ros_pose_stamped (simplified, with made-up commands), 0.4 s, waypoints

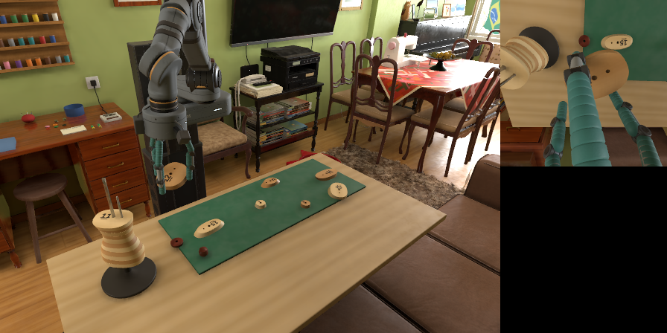R 506 -250 1078, -6 -4 -100, -72 70 1, 88. Base. Camera 1224 -502 1526, -71 51 -49, 58 81 -1
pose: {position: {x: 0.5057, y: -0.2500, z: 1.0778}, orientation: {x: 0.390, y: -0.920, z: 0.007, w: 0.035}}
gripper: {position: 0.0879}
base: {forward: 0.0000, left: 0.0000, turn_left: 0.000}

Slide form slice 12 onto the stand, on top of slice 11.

pose: {position: {x: 0.4866, y: -0.3303, z: 1.1364}, orientation: {x: 0.065, y: -0.996, z: 0.050, w: 0.036}}
gripper: {position: 0.0806}
base: {forward: 0.0000, left: -0.0002, turn_left: 0.000}
